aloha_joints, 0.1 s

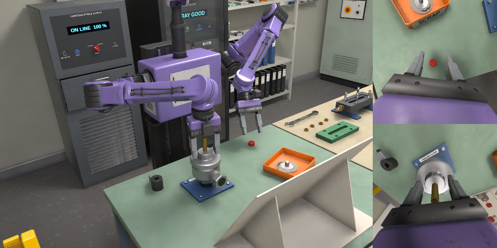R joints 113 47 78 97 68 113 -151, 515 -203 136, 0 0 -100, 29 96 0, 62. L joints 150 34 36 144 57 44 77, 409 97 68, 52 -22 -83, -40 -92 0, 52. Torso joints 676. Camera 1247 -691 666, -78 45 -44, 53 85 -7
[2.626, 0.590, 0.636, 2.511, 1.003, 0.763, 1.344, 0.56, 1.965, 0.816, 1.363, 1.696, 1.195, 1.978, -2.642, 0.66, 0.676]

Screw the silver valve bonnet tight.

[2.626, 0.590, 0.636, 2.511, 1.003, 0.763, 1.345, 0.56, 1.965, 0.816, 1.363, 1.696, 1.195, 1.977, -2.642, 0.15, 0.676]
